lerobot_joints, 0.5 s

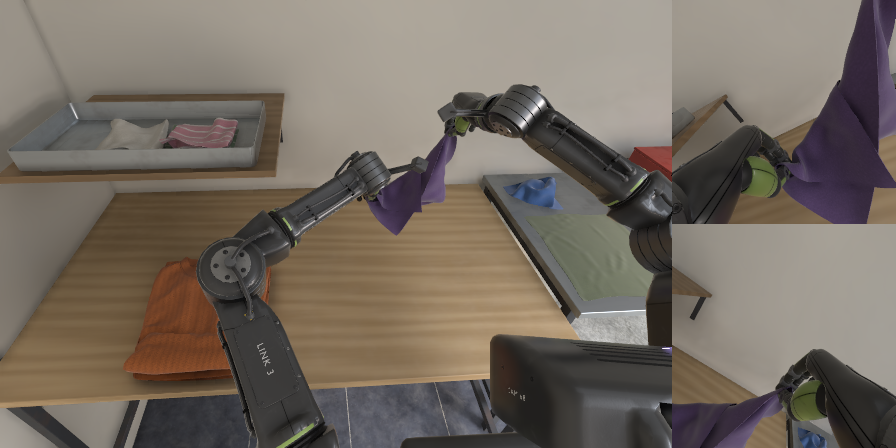R joints 124 16 -91 63 68 -68 52, 663 -64 426, 46 4 -89, 89 0 46, 0, tips 14 50 120, 19 56 126, 4 55 124, -13 49 122, -28 52 109. L joints 116 28 -99 80 73 -63 68, 647 102 270, 24 -17 -96, -97 -11 -22, 0, tips 15 -49 120, 20 -57 125, 4 -55 124, -13 -52 122, -28 -54 110. Torso joints 305. Base. Camera -49 228 777, 76 -5 -65, -5 -100 1
{"right_j1.pos": 124.0, "right_j2.pos": 15.9, "right_j3.pos": -90.9, "right_j4.pos": 62.7, "right_j5.pos": 68.4, "right_j6.pos": -67.7, "right_j7.pos": 52.1, "right_grip.pos": 0, "right_thumb_x.pos": 14.1, "right_thumb_y.pos": 49.8, "right_thumb_z.pos": 120.1, "right_index_x.pos": 19.2, "right_index_y.pos": 56.5, "right_index_z.pos": 126.1, "right_middle_x.pos": 4.0, "right_middle_y.pos": 54.7, "right_middle_z.pos": 124.3, "right_ring_x.pos": -12.6, "right_ring_y.pos": 49.0, "right_ring_z.pos": 121.9, "right_little_x.pos": -27.8, "right_little_y.pos": 51.5, "right_little_z.pos": 109.4, "left_j1.pos": 115.9, "left_j2.pos": 28.3, "left_j3.pos": -98.8, "left_j4.pos": 80.2, "left_j5.pos": 72.6, "left_j6.pos": -63.5, "left_j7.pos": 67.9, "left_grip.pos": 0, "left_thumb_x.pos": 14.8, "left_thumb_y.pos": -49.3, "left_thumb_z.pos": 120.2, "left_index_x.pos": 20.3, "left_index_y.pos": -57.3, "left_index_z.pos": 125.3, "left_middle_x.pos": 4.1, "left_middle_y.pos": -55.4, "left_middle_z.pos": 124.0, "left_ring_x.pos": -12.8, "left_ring_y.pos": -52.0, "left_ring_z.pos": 121.8, "left_little_x.pos": -27.6, "left_little_y.pos": -53.9, "left_little_z.pos": 109.6, "t1.pos": 304.8, "forward.pos": 0.0, "left.pos": 0.0, "turn_left.pos": 0.0}

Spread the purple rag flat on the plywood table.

{"right_j1.pos": 124.6, "right_j2.pos": 14.7, "right_j3.pos": -91.3, "right_j4.pos": 61.5, "right_j5.pos": 67.9, "right_j6.pos": -68.4, "right_j7.pos": 50.8, "right_grip.pos": 1, "right_thumb_x.pos": 18.3, "right_thumb_y.pos": 68.2, "right_thumb_z.pos": 110.1, "right_index_x.pos": 19.5, "right_index_y.pos": 37.2, "right_index_z.pos": 117.7, "right_middle_x.pos": 4.9, "right_middle_y.pos": 47.7, "right_middle_z.pos": 121.5, "right_ring_x.pos": -12.6, "right_ring_y.pos": 49.0, "right_ring_z.pos": 121.9, "right_little_x.pos": -27.8, "right_little_y.pos": 52.1, "right_little_z.pos": 109.4, "left_j1.pos": 115.3, "left_j2.pos": 27.7, "left_j3.pos": -98.6, "left_j4.pos": 79.8, "left_j5.pos": 72.6, "left_j6.pos": -63.2, "left_j7.pos": 68.6, "left_grip.pos": 0, "left_thumb_x.pos": 18.0, "left_thumb_y.pos": -66.9, "left_thumb_z.pos": 110.4, "left_index_x.pos": 19.6, "left_index_y.pos": -40.2, "left_index_z.pos": 118.1, "left_middle_x.pos": 4.2, "left_middle_y.pos": -51.0, "left_middle_z.pos": 121.5, "left_ring_x.pos": -12.8, "left_ring_y.pos": -52.8, "left_ring_z.pos": 121.6, "left_little_x.pos": -27.6, "left_little_y.pos": -54.3, "left_little_z.pos": 109.6, "t1.pos": 304.7, "forward.pos": 0.0, "left.pos": 0.0, "turn_left.pos": 0.0}
